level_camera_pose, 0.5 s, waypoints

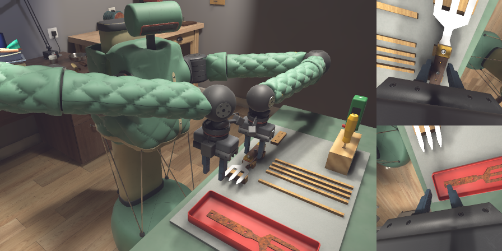R 69 492 620, 0 100 0, 80 0 -60, 39. L 228 574 833, 0 100 0, -80 0 60, 39. Camera 625, 0 49 87, 100 0 0
R517623405500600500580500440039 L557643458500600500420500560039

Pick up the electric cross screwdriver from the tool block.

L560633458501600500416500555039
